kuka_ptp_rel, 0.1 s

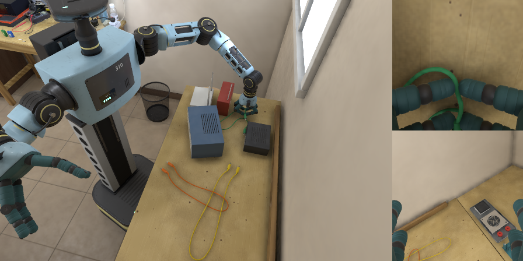R joints 8 73 49 128 -101 89 -49, 430 -400 499, 90 2 -44, -11 -96 -27, 112, tips 19 -66 131, 19 66 131, -19 66 131, -19 -66 131. L joints 85 68 -114 76 96 -62 -147, 467 473 11, 0 -1 -100, 90 44 -1, 1, tips 19 8 110, 19 -9 110, -19 -9 110, -19 9 109. Torso joints 707. Base. Camera 753 -423 946, -35 54 -77, 83 56 2

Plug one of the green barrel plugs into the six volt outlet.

L: PTP_REL {A1 -0.50, A2 -0.27, A3 0.04, A4 -0.37, A5 0.10, A6 0.42, A7 -0.10}
L: GRIP(0.0)
